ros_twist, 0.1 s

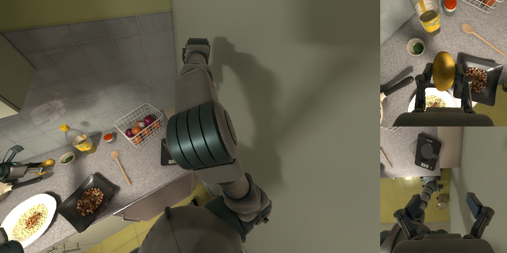R 426 -267 467, 0 0 -100, 0 -100 0, 96. L 618 484 222, 35 -35 -87, -72 -70 0, 49. Base. Camera 55 -38 859, 54 -30 -79, -48 -88 0

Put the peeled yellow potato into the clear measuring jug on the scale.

right_twist: {linear: {x: 0.001, y: -0.004, z: -0.001}, angular: {x: 0.00, y: 0.00, z: 0.00}}
right_gripper: {position: 0.096}
left_twist: {linear: {x: 0.001, y: -0.004, z: 0.001}, angular: {x: 0.00, y: 0.00, z: 0.00}}
left_gripper: {position: 0.045}
cmd_vel: {linear: {x: 0.005, y: -0.067}, angular: {z: 0.00}}
